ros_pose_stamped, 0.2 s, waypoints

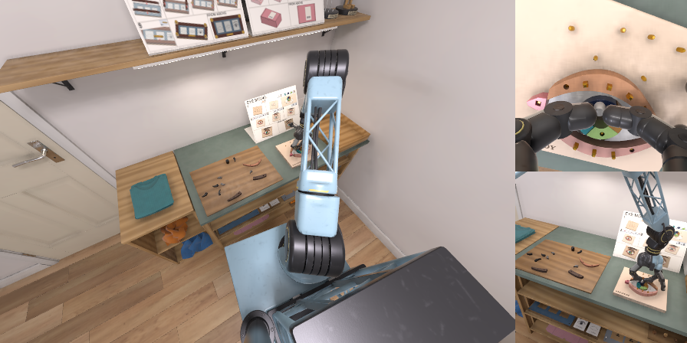R 687 -386 50, 0 1 -100, 36 -93 -1, 5, tips 0 -17 158, 30 98 175, 0 12 160, -30 98 175. Camera 8 177 904, 55 -21 -81, -36 -93 0
pose: {position: {x: 0.6869, y: -0.3861, z: 0.0495}, orientation: {x: -0.983, y: -0.184, z: -0.001, w: 0.007}}
gripper: {position: 0.0052}
thumb: {thumb_x: 0.0000, thumb_y: -0.0167, thumb_z: 0.1580}
index: {index_x: 0.0303, index_y: 0.0981, index_z: 0.1745}
middle: {middle_x: 0.0000, middle_y: 0.0118, middle_z: 0.1602}
ring: {ring_x: -0.0303, ring_y: 0.0983, ring_z: 0.1746}

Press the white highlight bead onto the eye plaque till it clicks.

pose: {position: {x: 0.6870, y: -0.3861, z: 0.0399}, orientation: {x: -0.983, y: -0.184, z: 0.000, w: 0.007}}
gripper: {position: 0.0000}
thumb: {thumb_x: 0.0000, thumb_y: 0.0032, thumb_z: 0.1451}
index: {index_x: 0.0303, index_y: 0.0966, index_z: 0.1755}
middle: {middle_x: 0.0000, middle_y: -0.0183, middle_z: 0.1373}
ring: {ring_x: -0.0303, ring_y: 0.0961, ring_z: 0.1751}
